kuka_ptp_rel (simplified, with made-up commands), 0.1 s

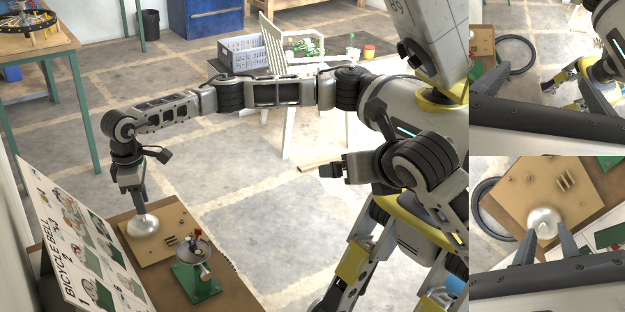R joints 84 41 -76 51 -95 99 -140, 556 -367 939, -8 6 -99, 52 86 1, 34. L joints 75 33 -39 110 -55 90 -30, 316 34 1169, -34 -73 -60, -91 42 0, 110. Torso joints 390. Camera 851 434 1621, -48 -68 -56, -81 58 -1

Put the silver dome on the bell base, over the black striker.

R: PTP_REL {A1 -0.63, A2 0.82, A3 -0.27, A4 1.39, A5 -0.81, A6 -1.64, A7 -2.36}
